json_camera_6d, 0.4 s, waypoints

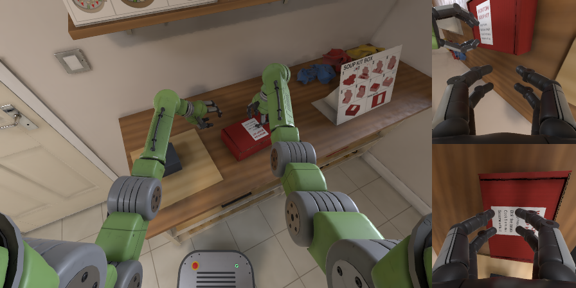R 187 -118 859, -8 46 89, 51 78 -36, 35, tips 18 -23 147, 18 27 148, -18 30 148, -18 -22 146. L -14 -116 803, 58 7 81, -64 65 40, 39, tips 19 28 147, 18 -28 147, -18 -27 147, -18 28 147. Base. Head 0 55. Camera 753, 0 -57 -82
{"right": {"position": [0.187, -0.118, 0.859], "rotation": [0.859, -0.420, 0.292, 0.506, 0.784, -0.360], "gripper": 0.035, "thumb": [0.018, -0.023, 0.147], "index": [0.018, 0.027, 0.148], "middle": [-0.018, 0.030, 0.148], "ring": [-0.018, -0.022, 0.146]}, "left": {"position": [-0.014, -0.116, 0.803], "rotation": [0.505, 0.753, -0.422, -0.639, 0.655, 0.404], "gripper": 0.039, "thumb": [0.019, 0.028, 0.147], "index": [0.018, -0.028, 0.147], "middle": [-0.018, -0.027, 0.147], "ring": [-0.018, 0.028, 0.147]}, "base": [0.000, 0.000, 0.000], "head": [0.000, 0.961]}

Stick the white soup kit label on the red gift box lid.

{"right": {"position": [0.272, -0.127, 0.831], "rotation": [0.859, -0.420, 0.294, 0.504, 0.796, -0.335], "gripper": 0.040, "thumb": [0.018, -0.027, 0.147], "index": [0.018, 0.029, 0.147], "middle": [-0.018, 0.029, 0.147], "ring": [-0.018, -0.027, 0.146]}, "left": {"position": [-0.013, -0.116, 0.802], "rotation": [0.505, 0.753, -0.421, -0.639, 0.654, 0.404], "gripper": 0.039, "thumb": [0.019, 0.028, 0.147], "index": [0.018, -0.027, 0.147], "middle": [-0.018, -0.028, 0.146], "ring": [-0.018, 0.027, 0.147]}, "base": [0.000, 0.000, 0.000], "head": [-0.001, 0.961]}
